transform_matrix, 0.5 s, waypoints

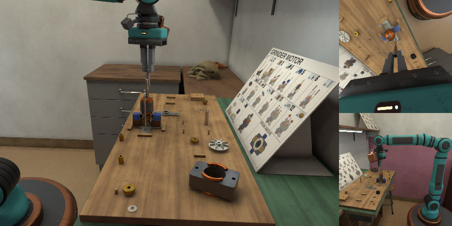R 559 220 209, 0 0 -100, -99 14 0, 11. Camera 807 -484 357, -22 90 -38, 97 25 2
matrix: -0.139 -0.990 0.001 0.559 -0.990 0.139 -0.002 0.220 0.002 -0.002 -1.000 0.209; gripper: 0.011

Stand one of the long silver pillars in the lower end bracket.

matrix: -0.139 -0.990 0.008 0.558 -0.990 0.139 -0.006 0.220 0.004 -0.008 -1.000 0.137; gripper: 0.000
